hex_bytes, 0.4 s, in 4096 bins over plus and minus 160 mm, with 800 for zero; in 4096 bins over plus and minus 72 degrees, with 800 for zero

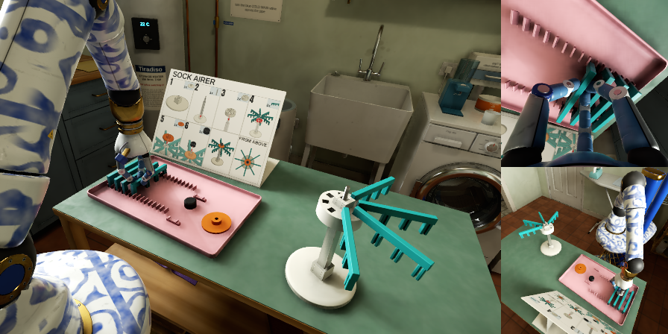R -278 470 657, 1 100 0, -89 1 46, 8, tips 0 -16 146, 6 6 146, -9 6 144. Camera 514, 4 53 85, 100 -8 0

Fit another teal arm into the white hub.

8007FE7B7800800800F248008817B678F7AB7978727B679E
